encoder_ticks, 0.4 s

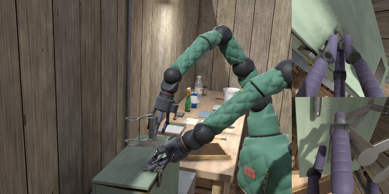R joints -3 23 1 102 -30 40 -69, 592 -207 1289, 30 2 -95, 95 0 30, 62. L joints -8 42 10 90 -101 -13 -28, 702 -30 1223, 54 -55 -64, 45 -45 77, 12. Torso joints 462. Camera 1268 1025 1800, -44 -86 -25, -90 44 3
2017,2312,2059,3213,1705,2501,1259,62,1956,2523,2158,3068,895,1904,1731,12,462

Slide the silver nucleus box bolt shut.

2033,2327,2082,3224,1675,2447,1284,41,1946,2563,2122,3054,842,1909,1792,0,462
